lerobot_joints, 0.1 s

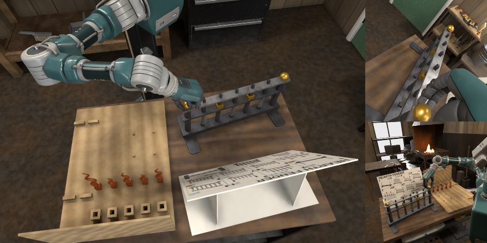R joints 124 74 -111 105 122 -68 -35, 475 -247 195, -1 0 -100, 46 89 0, 22, tips 15 26 124, 24 63 125, 6 63 126, -10 40 64, -21 39 58. Torso joints 563. Base. Camera 799 -569 823, -39 36 -85, 72 70 -4
{"j1.pos": 123.7, "j2.pos": 73.9, "j3.pos": -111.1, "j4.pos": 105.2, "j5.pos": 122.0, "j6.pos": -67.6, "j7.pos": -34.8, "grip.pos": 23, "thumb_x.pos": 14.6, "thumb_y.pos": 25.5, "thumb_z.pos": 124.2, "index_x.pos": 23.6, "index_y.pos": 63.3, "index_z.pos": 125.4, "middle_x.pos": 6.0, "middle_y.pos": 62.5, "middle_z.pos": 125.5, "ring_x.pos": -9.9, "ring_y.pos": 40.1, "ring_z.pos": 63.9, "little_x.pos": -21.3, "little_y.pos": 38.9, "little_z.pos": 58.0, "t1.pos": 563.1, "forward.pos": 0.0, "left.pos": 0.0, "turn_left.pos": 0.0}

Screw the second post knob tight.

{"j1.pos": 125.1, "j2.pos": 75.4, "j3.pos": -111.6, "j4.pos": 108.4, "j5.pos": 116.3, "j6.pos": -65.4, "j7.pos": -24.1, "grip.pos": 8, "thumb_x.pos": 15.7, "thumb_y.pos": 37.5, "thumb_z.pos": 121.3, "index_x.pos": 22.6, "index_y.pos": 56.4, "index_z.pos": 123.5, "middle_x.pos": 6.0, "middle_y.pos": 54.5, "middle_z.pos": 122.5, "ring_x.pos": -9.9, "ring_y.pos": 40.1, "ring_z.pos": 60.9, "little_x.pos": -20.2, "little_y.pos": 39.3, "little_z.pos": 55.5, "t1.pos": 563.1, "forward.pos": 0.0, "left.pos": 0.0, "turn_left.pos": 0.0}
